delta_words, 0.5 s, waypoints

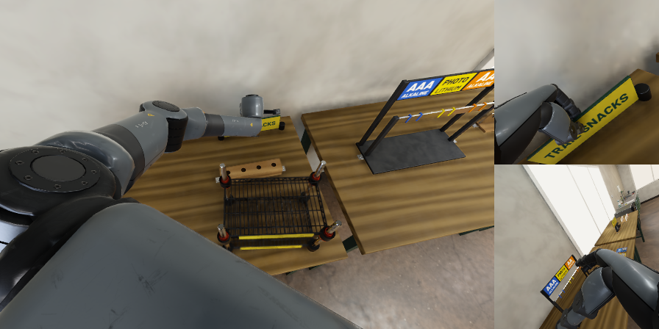R 582 259 95, -42 37 83, 89 -1 46, 96, tips 17 -13 122, 29 106 123, 6 107 125, -18 107 121. L 16 711 658, 0 100 3, 16 3 -99, 0, tips 17 -37 122, 24 -53 125, 6 -52 125, -13 -40 61. Base. Camera 781, 0 85 53, 100 0 0

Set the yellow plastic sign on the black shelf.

R right 0t500500500i500499501m500500500r500499501 L right 9 up 49 near 8 tipaway 0t506465480i498523489m500519489r500499497 B500500500
